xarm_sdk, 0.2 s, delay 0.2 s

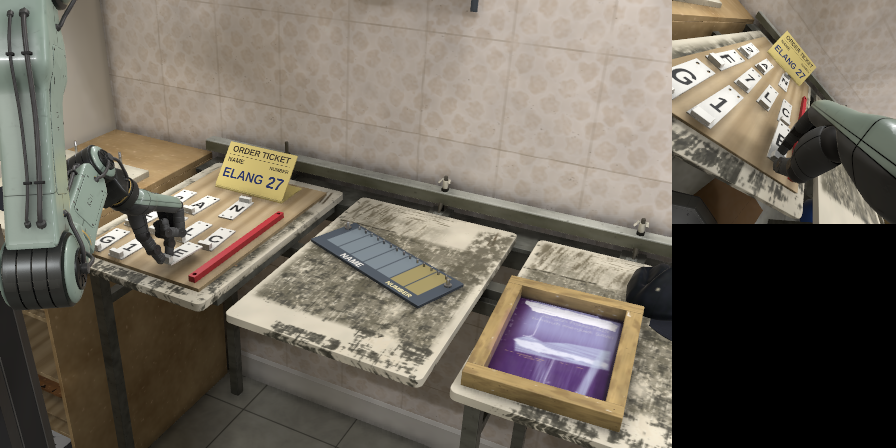R 170 248 58, 16 -8 -98, 66 75 5, 0, tips 19 44 149, 21 70 151, 8 53 77, -14 51 68. Base. Camera 294 -1087 800, 15 87 -46, 99 -16 1
arm.set_servo_cartesian([170.0, 247.8, 58.5, 177.1, 9.7, 138.2])
arm.set_gripper_position(0)
arm.move_thumb(18.8, 43.6, 148.7)
arm.move_index(21.4, 69.9, 150.5)
arm.move_middle(8.1, 53.4, 77.0)
arm.move_ring(-13.8, 50.6, 68.4)
base.move(0.0, 0.0, 0.0)

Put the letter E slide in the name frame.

arm.set_servo_cartesian([212.7, 262.3, 80.6, 176.6, 9.6, 135.5])
arm.move_thumb(20.0, 51.5, 146.4)
arm.move_index(22.3, 62.6, 147.9)
arm.move_middle(8.1, 53.4, 76.8)
base.move(-0.3, 0.0, 0.0)
